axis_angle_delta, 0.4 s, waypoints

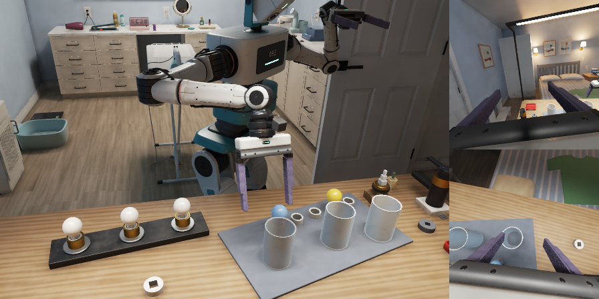R 466 -536 205, 30 -23 -92, -62 -78 -1, 106. L 424 203 536, 84 -53 -7, -53 -85 3, 128. Base. Camera 800 -1173 735, -52 71 -48, 80 60 2

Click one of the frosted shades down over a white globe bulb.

right position: 3.8 2.3 -4.8; rotation: -0.28 -0.35 0.89 8.4
left position: 0.0 0.0 0.0
base: 0.0 0.0 0.0
